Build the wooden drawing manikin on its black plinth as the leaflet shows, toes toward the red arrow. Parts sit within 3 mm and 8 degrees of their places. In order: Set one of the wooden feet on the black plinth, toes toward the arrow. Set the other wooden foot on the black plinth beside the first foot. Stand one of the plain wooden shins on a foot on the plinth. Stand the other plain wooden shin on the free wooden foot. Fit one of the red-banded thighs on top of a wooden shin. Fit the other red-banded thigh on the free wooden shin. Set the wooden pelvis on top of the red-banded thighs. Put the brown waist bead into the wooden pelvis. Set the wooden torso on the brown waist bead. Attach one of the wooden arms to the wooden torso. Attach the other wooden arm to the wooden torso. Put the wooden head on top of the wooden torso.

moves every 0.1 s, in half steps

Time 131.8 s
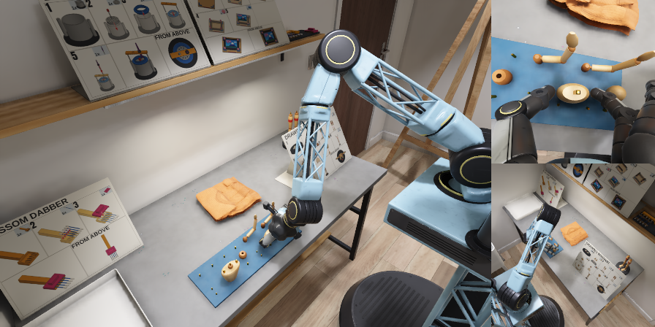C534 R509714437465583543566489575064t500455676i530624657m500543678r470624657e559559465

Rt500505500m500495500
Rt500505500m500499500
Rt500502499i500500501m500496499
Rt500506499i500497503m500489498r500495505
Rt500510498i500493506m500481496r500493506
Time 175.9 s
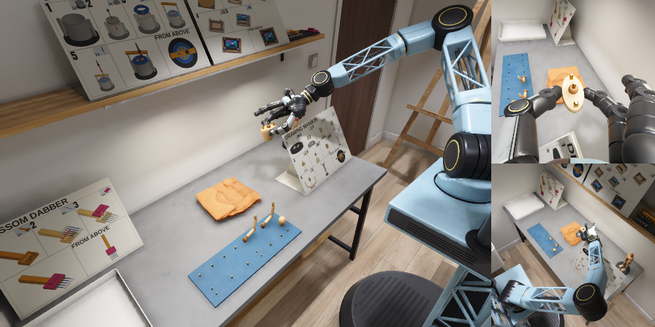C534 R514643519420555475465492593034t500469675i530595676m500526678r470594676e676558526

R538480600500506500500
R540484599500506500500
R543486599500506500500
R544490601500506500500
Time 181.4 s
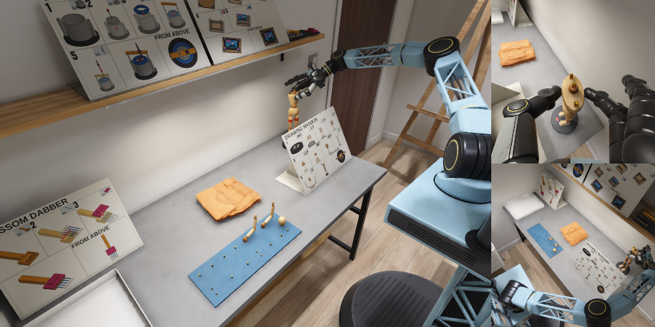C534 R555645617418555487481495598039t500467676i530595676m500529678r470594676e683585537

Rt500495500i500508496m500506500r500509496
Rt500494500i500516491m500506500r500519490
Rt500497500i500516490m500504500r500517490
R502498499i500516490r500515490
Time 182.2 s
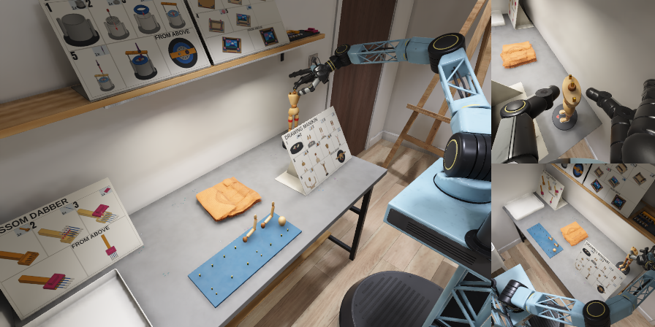C534 R560637617417555488482494598048t500463676i530623658m500535678r470624658e686582536

R537438455502512499500t500503500m500496500r500502498
R521454436502522499500t500507500m500492500
R508470424503526500500t500510500m500490500
R495478416504530502500t500506500m500495500
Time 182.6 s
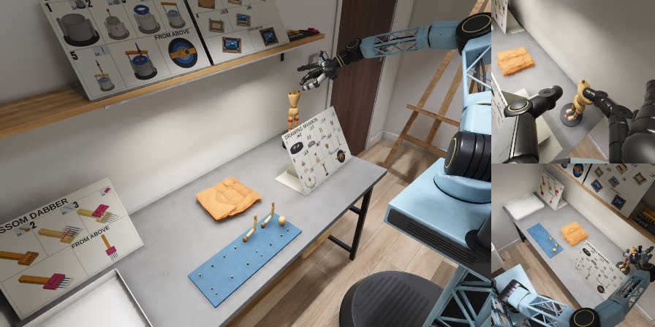C534 R564628604417555503499492600033t500470676i530625657m500526678r470624657e699564523

R483486409503532500500t500504500m500495500
R471492403503534500500t500501500m500498500
R464498400503536500500t500505499i500497503m500491498r500497503
R461502403504536499500t500502500i500500501m500499500r500501500
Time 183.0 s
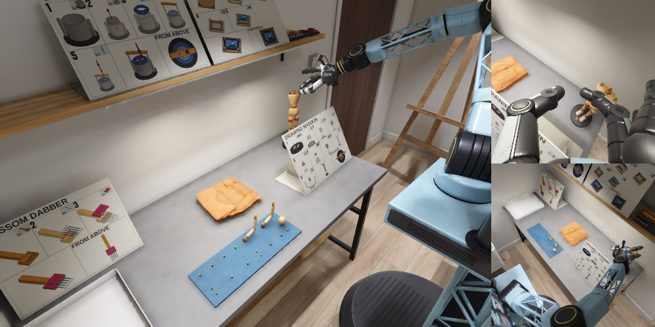C534 R558627585420555526525490596024t500473675i530624658m500521677r470623658e701545507

R458504405504534499500t500502500m500496499r500500501
R458508405503534498500i500501499m500503501r500501499
R459512407503534498500
R462514414503532498500r500501499
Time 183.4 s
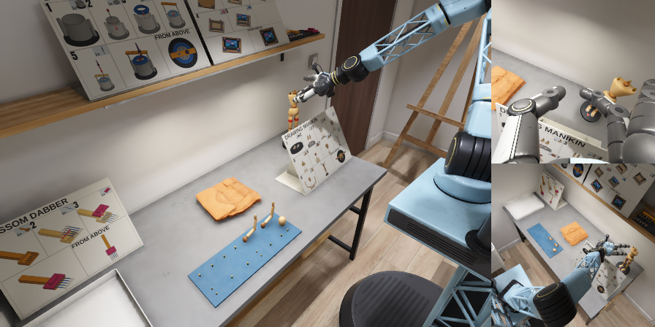C534 R550629565430554546548487587025t500474675i530622659m500522678r470622660e687527494

R466516424503530498500i500503497r500504496
R469518431502528499500
R469516434500526497500
R469514439502524496500e409470461
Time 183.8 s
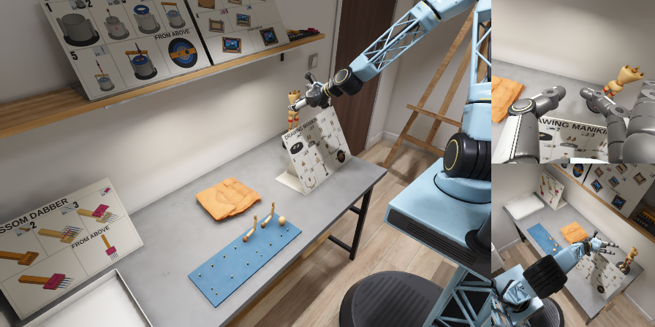C534 R544633551441554560564486576025t500474675i530622659m500523678r470622659e667517484

R470514440502524496500
R471516442502524496500r500503498
R470514443502524496500
R470514443503524498500
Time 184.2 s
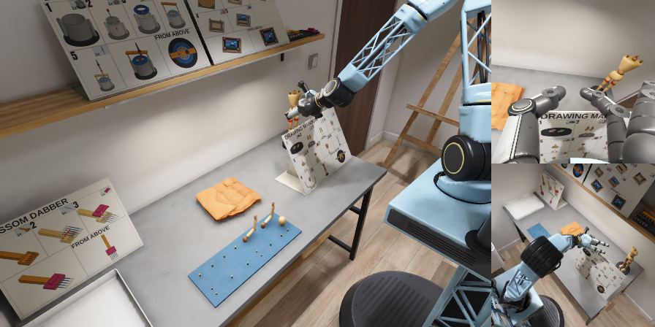C534 R539636539453553570576483563025t500474675i530622659m500523678r470624658e651514479

R469516441500524497500
R468516440500524497500e429516513
R466516438500524497500
R465518436500526497500
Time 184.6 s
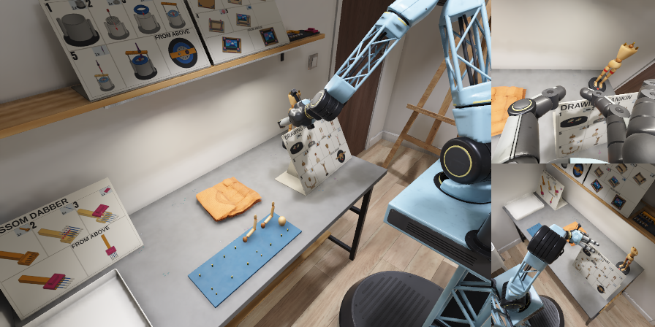C534 R534639526467553578586482549025t500474675i530622659m500523678r470625657e636516481

R463518436500526497500
R461520434502526496500
R461522434502528496500
R459528434500530497500e393554518
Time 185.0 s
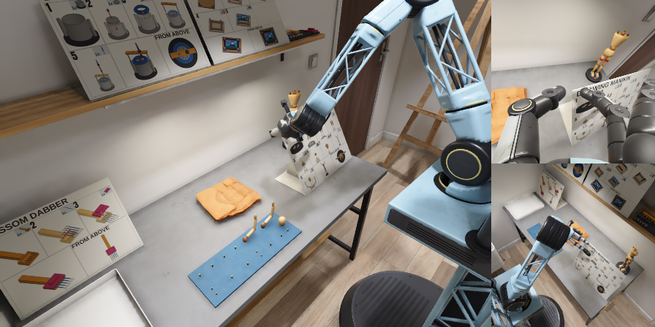C534 R527643513484553583593480531025t500474675i530622659m500523678r470625657e617523483

R456532433500530497500e389562516
R454538434500530497500
R451544434500532497500
R446548430499534496500
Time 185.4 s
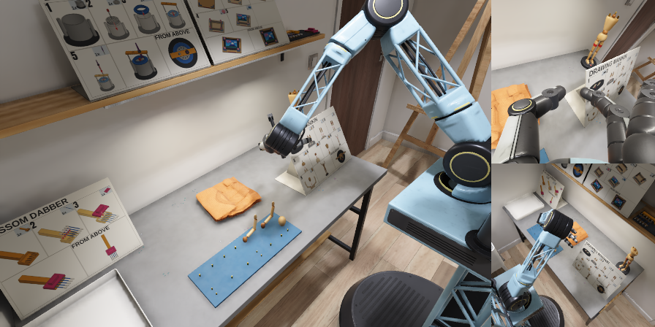C534 R518651499504553585597478509025t500474675i530622659m500523678r470625657e594536485

R443552430501536494500
R445554429501538494500e382596475
R445554429502538496500e392598471
R446552430500536497500e402598464
